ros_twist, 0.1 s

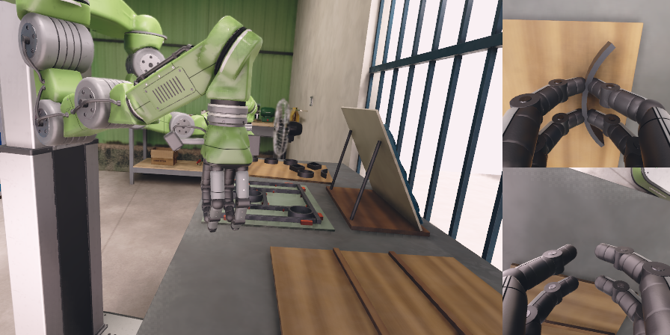R 522 -383 126, 0 0 -100, -47 88 0, 17, tips 18 -16 147, 18 17 147, -18 16 146, -18 -16 146. L 386 485 34, 0 0 -100, -100 -4 0, 0, tips 18 7 145, 18 -7 146, -18 -7 146, -18 7 145. Base. Camera 639 -847 314, -16 97 -21, 98 17 7

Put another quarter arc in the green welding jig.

right_twist: {linear: {x: 0.000, y: 0.000, z: 0.000}, angular: {x: 0.00, y: 0.00, z: 0.00}}
right_gripper: {position: 0.017}
right_thumb: {thumb_x: 0.000, thumb_y: 0.000, thumb_z: 0.000}
right_index: {index_x: 0.000, index_y: 0.000, index_z: 0.000}
right_middle: {middle_x: 0.000, middle_y: 0.000, middle_z: 0.000}
right_ring: {ring_x: 0.000, ring_y: 0.000, ring_z: 0.000}
left_twist: {linear: {x: 0.037, y: -0.065, z: 0.096}, angular: {x: 0.00, y: 0.00, z: 0.17}}
left_gripper: {position: 0.000}
left_thumb: {thumb_x: 0.000, thumb_y: 0.000, thumb_z: 0.000}
left_index: {index_x: 0.000, index_y: 0.000, index_z: 0.000}
left_middle: {middle_x: 0.000, middle_y: 0.000, middle_z: 0.000}
left_ring: {ring_x: 0.000, ring_y: 0.000, ring_z: 0.000}
cmd_vel: {linear: {x: 0.000, y: 0.000}, angular: {z: 0.00}}
